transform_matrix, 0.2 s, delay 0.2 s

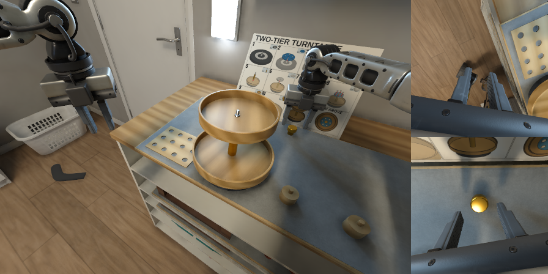R 588 -328 64, 0 0 -100, -39 -92 0, 56. L 460 220 171, 0 0 -100, 30 -95 0, 27. Base. Camera 124 -4 421, 75 -4 -66, -5 -100 0
right matrix: 0.922 -0.388 -0.001 0.588 -0.388 -0.922 0.002 -0.328 -0.002 -0.001 -1.000 0.064; gripper: 0.056
left matrix: 0.954 0.300 0.000 0.460 0.300 -0.954 0.000 0.220 0.000 0.000 -1.000 0.171; gripper: 0.027
base: 0.000 0.000 0.000

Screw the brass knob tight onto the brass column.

right matrix: 0.920 -0.391 0.002 0.594 -0.391 -0.920 0.001 -0.331 0.001 -0.002 -1.000 0.037
left matrix: 0.954 0.299 0.002 0.460 0.299 -0.954 0.000 0.220 0.002 0.001 -1.000 0.171
